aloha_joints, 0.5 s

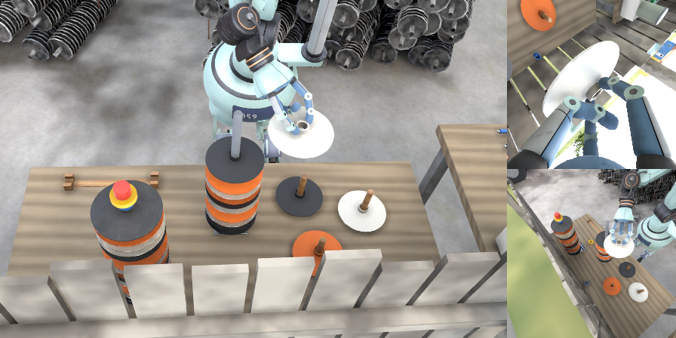R joints 17 -10 108 -121 -56 94, 475 37 483, 58 53 -62, 47 40 79, 34, tips 0 28 102, 21 9 149, -22 10 149. Torso joints 193. Base. Camera 1224 -177 1335, -59 10 -80, 7 99 7
[0.304, -0.175, 1.892, -2.108, -0.972, 1.634, 0.24, 0.000, 0.028, 0.102, 0.021, 0.009, 0.149, -0.022, 0.010, 0.149, 0.193, 0.000, 0.000, 0.000]

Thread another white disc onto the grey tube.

[0.628, -0.114, 1.728, -2.100, -1.301, 1.550, 0.14, 0.000, 0.028, 0.102, 0.012, 0.008, 0.146, -0.012, 0.007, 0.147, 0.193, 0.000, 0.000, 0.000]
